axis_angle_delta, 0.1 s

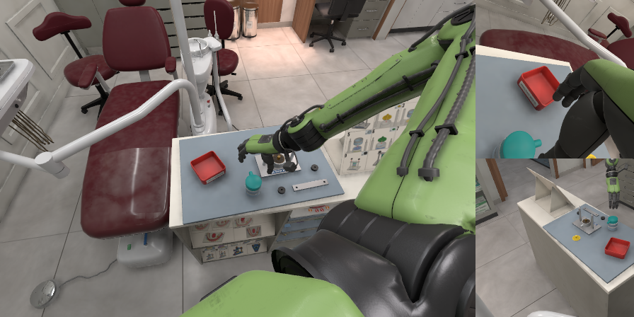R 400 -276 201, 4 0 -100, 87 50 3, 80, tips 15 -1 125, 21 94 126, 4 94 126, -13 94 121. Base. Camera 113 -38 741, 50 -30 -81, -52 -86 0

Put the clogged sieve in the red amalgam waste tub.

position: 0.9 -1.8 -0.6; rotation: 0.02 0.17 -0.99 3.3; gripper: 7.1; thumb: 0.0 0.7 0.0; index: 0.0 -0.7 0.0; middle: 0.0 -0.7 0.0; ring: 0.0 -0.9 0.0
base: 0.0 0.0 0.0
